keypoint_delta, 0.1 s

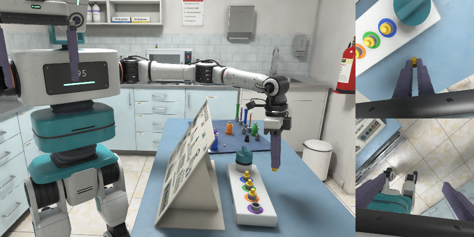R -310 90 593, 0 100 0, -78 0 -62, 128. L 331 394 770, 10 99 -6, 51 1 86, 11. Base. Camera 495, 0 30 95, 100 -1 0

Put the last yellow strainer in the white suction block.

R500500500500500500500500500 L481497449498500493510500510 B500500500
